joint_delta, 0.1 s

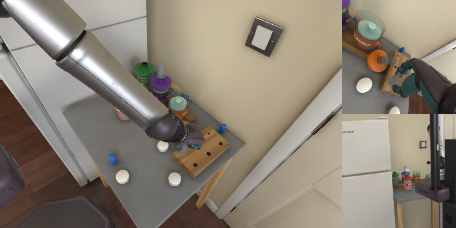R joints 32 46 -14 98 90 20 -100, 512 -339 79, 0 0 -100, 93 -37 0, 27, tips 15 25 124, 24 66 125, 6 67 125, -10 40 59, -21 40 54. Torso joints 702. Camera 171 -468 630, 58 34 -74, 57 -82 7

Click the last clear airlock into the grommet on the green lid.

R451438455514373523642485t502522494i498489497m500488496r500501498l500501499
